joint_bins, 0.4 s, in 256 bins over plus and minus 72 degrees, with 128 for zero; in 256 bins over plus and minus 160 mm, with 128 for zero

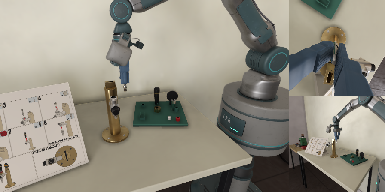R joints 11 37 74 0 69 -3, 663 -117 257, 1 0 -100, 13 99 0, 7. Torso joints 219. Base. Camera 823 519 497, -32 -84 -43, -93 36 -2

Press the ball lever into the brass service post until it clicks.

117 141 96 128 147 134 0 128 128 128 128
